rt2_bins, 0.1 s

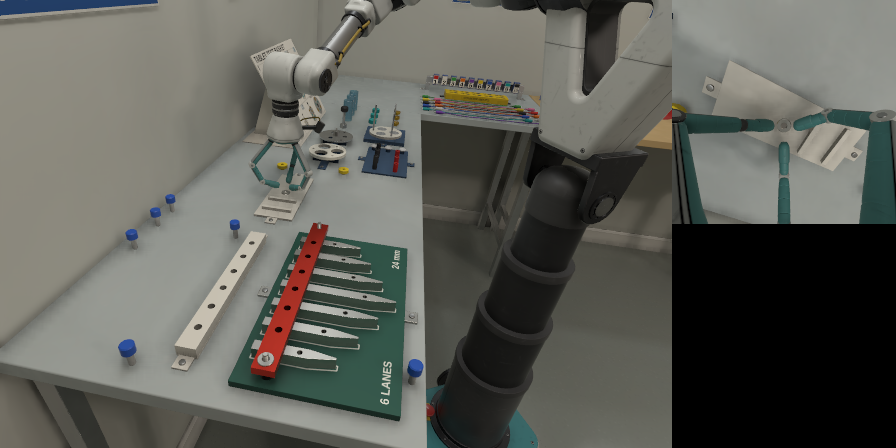R 372 -447 4, 0 0 -100, 52 85 0, 29, tips 0 -21 168, 18 10 167, -18 11 167. Base. Camera 552 404 473, -30 -79 -54, -95 31 7

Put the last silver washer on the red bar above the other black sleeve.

0 128 128 127 128 128 128 212 128 128 128 128 128 128 128 128 128 128 128 128
